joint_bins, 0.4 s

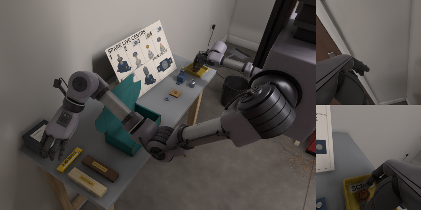R joints -2 31 89 10 -55 64, 481 -511 24, 19 21 -96, 62 -78 -4, 12, tips 14 27 124, 22 63 125, 5 45 63, -12 43 56, -28 40 51. L joints 37 5 83 -36 -106 89, 583 423 253, 29 6 -96, 19 -98 0, 96, tips 15 12 123, 26 -105 124, 5 -106 125, -16 -106 122, -40 -102 103. Torso joints 724. Base. Camera 48 726 945, 34 -63 -69, -85 -52 5

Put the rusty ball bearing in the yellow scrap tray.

126 128 124 128 134 128 0 128 128 128 128 128 128 128 128 128 128 128 128 128 128 128 128 128 128 128 128 128 255 128 128 128 128 128 128 128 128 128 128 128 128 128 128 128 128 128 128 128
